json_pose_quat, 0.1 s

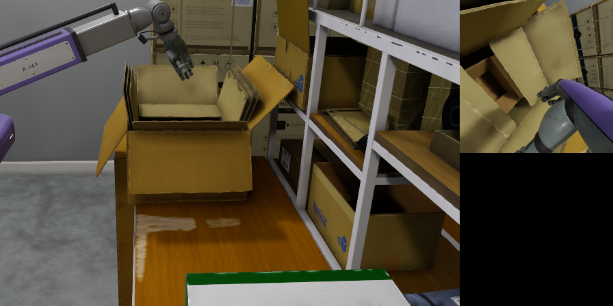R 703 232 366, 48 -38 -79, 8 92 -39, 93, tips 15 -10 122, 22 103 119, 4 105 123, -13 106 119, -28 102 98. Camera 558 -1473 766, 17 91 -37, 99 -16 6
{"arm": {"position": [0.703, 0.232, 0.366], "rotation": [0.249, -0.012, 0.947, -0.202], "gripper": 0.093, "thumb": [0.015, -0.010, 0.122], "index": [0.022, 0.103, 0.119], "middle": [0.004, 0.105, 0.123], "ring": [-0.013, 0.106, 0.119], "little": [-0.028, 0.102, 0.098]}}

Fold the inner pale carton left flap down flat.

{"arm": {"position": [0.701, 0.194, 0.404], "rotation": [0.303, 0.008, 0.943, -0.139], "index": [0.021, 0.103, 0.120], "ring": [-0.013, 0.106, 0.120]}}
